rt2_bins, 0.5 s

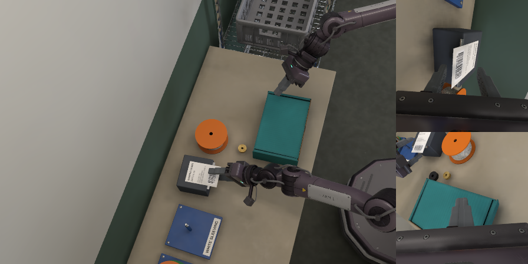R 642 14 156, 35 62 -71, 58 -73 -35, 0. L 722 360 90, 86 20 -47, 46 11 88, 53. Base. Camera 424 691 1441, 29 -30 -91, -88 -45 -14

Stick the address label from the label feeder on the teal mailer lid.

0 128 128 128 128 128 128 255 128 128 128 128 128 128 255 128 128 128
